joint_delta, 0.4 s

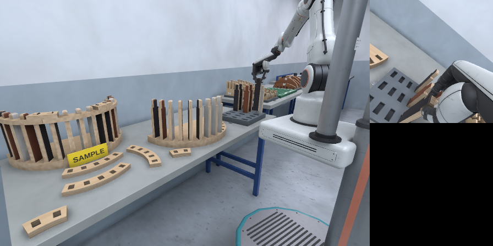R joints 41 18 97 26 58 -95, 595 -293 254, 2 0 -100, 96 26 2, 6, tips 21 47 176, 22 86 178, 10 62 92, -14 58 82, -31 58 74. Torso joints 531. Base. Camera -341 849 402, 83 -47 -31, -50 -87 -2

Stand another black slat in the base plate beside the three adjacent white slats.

R443417596507482507494t503521493i504479493m500502498r499503498l500502498 B500500500
